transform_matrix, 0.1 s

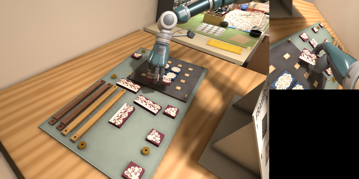R 489 -196 81, 0 -3 -100, -4 100 -3, 44, tips 15 18 124, 24 76 126, 7 77 125, -10 43 56, -22 41 51. Base. Camera 407 396 522, 23 -71 -66, -94 -34 3
matrix: -0.999 -0.042 0.003 0.489 -0.042 0.999 -0.034 -0.196 -0.001 -0.034 -0.999 0.081; gripper: 0.044; thumb: 0.015 0.018 0.124; index: 0.024 0.076 0.126; middle: 0.007 0.077 0.125; ring: -0.010 0.043 0.056; little: -0.022 0.041 0.051
base: 0.000 0.000 0.000

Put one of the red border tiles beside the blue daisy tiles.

matrix: -0.990 0.140 -0.004 0.486 0.140 0.990 -0.032 -0.232 0.000 -0.033 -0.999 0.070; gripper: 0.029; thumb: 0.016 0.028 0.123; index: 0.023 0.070 0.124; middle: 0.006 0.072 0.124; ring: -0.010 0.044 0.055; little: -0.021 0.041 0.051
